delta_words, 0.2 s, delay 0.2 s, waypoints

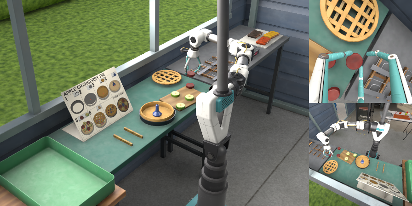R 252 1281 2486, -10 97 24, 63 -13 77, 55, tips 0 -36 199, 25 15 198, -31 19 199. Base. Camera 1355, 0 53 85, 100 0 0

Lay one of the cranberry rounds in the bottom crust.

R left 50 up 40 near 70 tipaway 0 close 14t500504500i500500500m505492499 B500501500
